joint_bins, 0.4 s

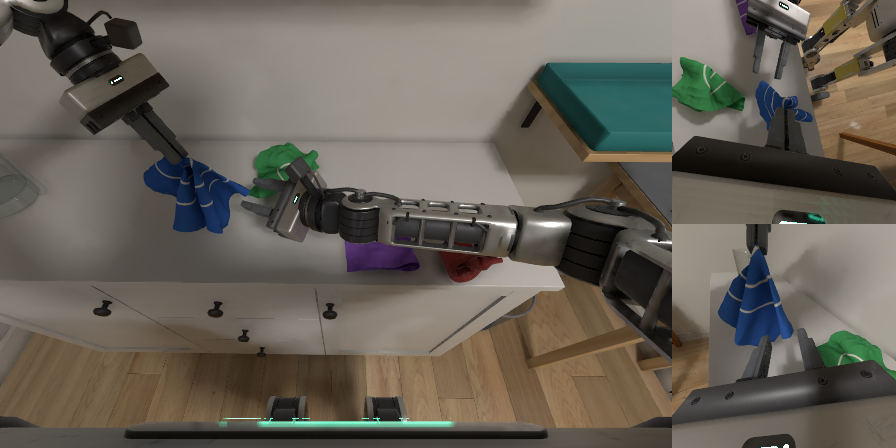R joints 54 21 -89 97 -9 -16 49, 446 145 912, 44 87 -24, 88 -36 30, 37. L joints 97 56 -98 85 124 -87 -89, 447 246 1005, -22 -45 -86, -90 43 0, 2. Torso joints 423. Base. Head 0 54. Camera 113 0 1286, 58 0 -81, 0 -100 0

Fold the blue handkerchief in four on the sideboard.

129 112 129 107 130 134 127 79 128 128 128 128 128 128 128 6 128 128 128 128 128 128
